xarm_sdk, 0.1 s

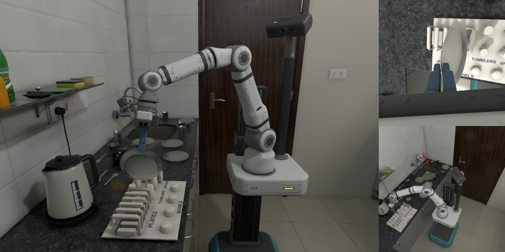R 384 -489 1122, 28 -13 -95, -96 -11 -27, 4. Base. Camera 1129 -305 1419, -96 -3 -29, -2 100 -2
arm.set_servo_cartesian([384.0, -489.5, 1121.6, -164.4, -9.0, -85.8])
arm.set_gripper_position(30)
base.move(0.0, 0.0, 0.0)

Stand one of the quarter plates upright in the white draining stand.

arm.set_servo_cartesian([439.7, -510.5, 1116.9, -156.7, -9.8, -89.3])
arm.set_gripper_position(33)
base.move(-0.1, 0.0, 0.0)
